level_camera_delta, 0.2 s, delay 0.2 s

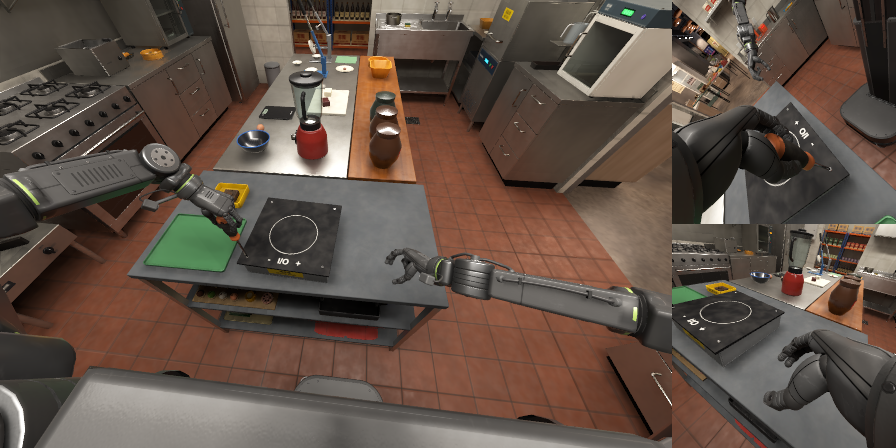R 153 550 275, -52 85 -5, -11 -1 99, 44, tips 13 11 105, 20 68 105, 6 68 105, -8 34 55, -18 33 50. L -290 473 368, -1 100 1, -98 -1 18, 25, tips 14 -19 104, 21 -56 105, 5 -57 105, -9 -36 47, -18 -35 43. Base. Head 6 51. Camera 723, 0 78 62, 100 0 0

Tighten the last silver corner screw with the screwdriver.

R500500500t500500500i500500500r500500499l500500500 L501501501499552500485t501480494i499508498m500511496r500500500l500500500 B500500500
